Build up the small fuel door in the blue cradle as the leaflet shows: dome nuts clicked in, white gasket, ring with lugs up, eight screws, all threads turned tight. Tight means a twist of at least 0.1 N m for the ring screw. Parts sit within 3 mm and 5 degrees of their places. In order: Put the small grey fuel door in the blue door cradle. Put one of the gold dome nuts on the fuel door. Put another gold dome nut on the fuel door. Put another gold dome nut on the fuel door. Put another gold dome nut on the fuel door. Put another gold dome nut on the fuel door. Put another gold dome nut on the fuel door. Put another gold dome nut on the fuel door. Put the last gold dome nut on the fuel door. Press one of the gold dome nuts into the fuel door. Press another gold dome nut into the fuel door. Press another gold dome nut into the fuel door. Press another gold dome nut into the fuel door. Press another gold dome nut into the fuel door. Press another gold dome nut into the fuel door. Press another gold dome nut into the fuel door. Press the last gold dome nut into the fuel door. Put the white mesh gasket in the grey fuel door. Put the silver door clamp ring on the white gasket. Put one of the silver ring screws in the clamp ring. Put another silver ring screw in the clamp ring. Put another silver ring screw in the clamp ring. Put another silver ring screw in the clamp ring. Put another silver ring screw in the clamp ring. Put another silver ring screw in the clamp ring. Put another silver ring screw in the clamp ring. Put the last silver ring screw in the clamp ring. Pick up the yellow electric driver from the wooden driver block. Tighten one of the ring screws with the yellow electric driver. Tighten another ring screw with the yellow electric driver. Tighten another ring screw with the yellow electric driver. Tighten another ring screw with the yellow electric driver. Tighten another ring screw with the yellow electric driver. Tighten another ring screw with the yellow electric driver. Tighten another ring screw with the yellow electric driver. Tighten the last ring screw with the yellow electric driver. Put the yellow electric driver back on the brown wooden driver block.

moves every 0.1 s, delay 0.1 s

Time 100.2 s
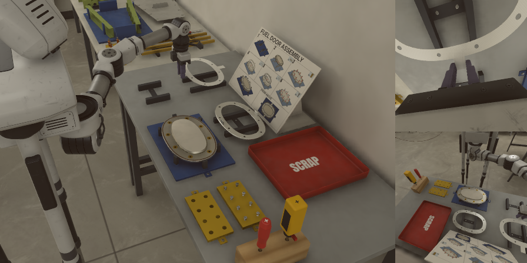C538 R478716622500600501541501409023e413664560

R493499447
R493501447
R493500448
R493500447
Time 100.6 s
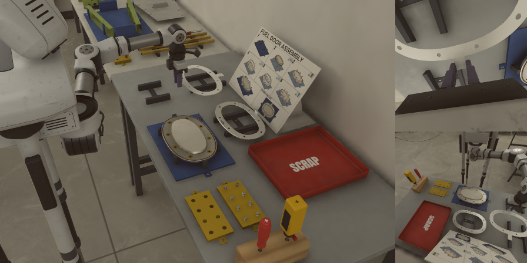C538 R475716600500600501541501409023e396660558

R494500446
R494500447
R494500448
R494500447e484499495
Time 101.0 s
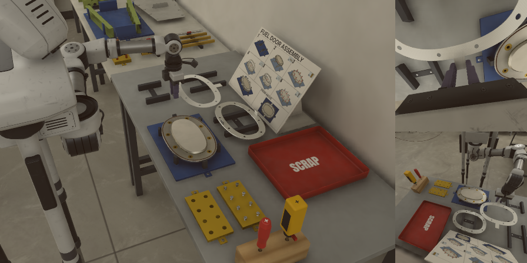C538 R473715577500600501541501409023e386657555

R494501447e486498495
R493501447
R493500447
R494500447
